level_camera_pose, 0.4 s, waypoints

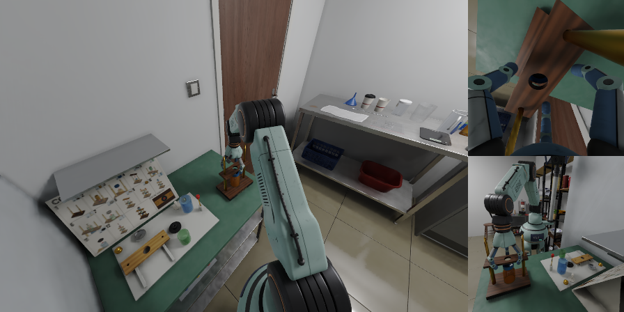R -3 620 650, -2 100 0, -69 -2 73, 94, tips 0 -58 147, 46 27 146, -46 27 146. Base. Camera 781, 0 64 77, 100 0 0
R499655413498600500431498573094t500500500i500500500m500500500 B500500500

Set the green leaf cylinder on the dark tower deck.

R499648413498600500431498573092t500504500i502501500m499500500
